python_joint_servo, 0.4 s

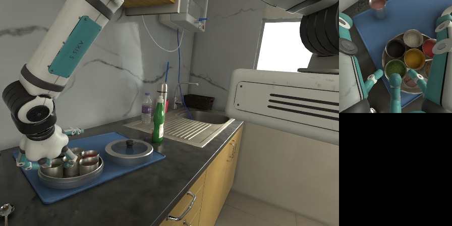R joints -46 65 81 118 -39 88, 607 360 913, 53 -27 -81, -85 -23 -48, 104, tips 0 -118 127, 112 -36 130, 24 33 147, 12 -17 93, -39 -12 147. Torso joints 854. Base. Camera 7 502 1204, 68 -70 -22, -70 -71 9
arm.servo_j([-0.798, 1.139, 1.419, 2.054, -0.687, 1.544])
arm.gripper.move(0.104)
arm.move_thumb(0.000, -0.118, 0.127)
arm.move_index(0.112, -0.036, 0.130)
arm.move_middle(0.024, 0.033, 0.147)
arm.move_ring(0.012, -0.017, 0.093)
arm.move_little(-0.039, -0.012, 0.147)
torso.move(0.854)
base.move(0.000, 0.000, 0.000)

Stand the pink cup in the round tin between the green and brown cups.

arm.servo_j([-0.777, 1.043, 1.449, 2.110, -0.698, 1.431])
arm.move_thumb(0.000, -0.118, 0.128)
arm.move_index(0.112, -0.036, 0.129)
arm.move_ring(0.012, -0.017, 0.094)
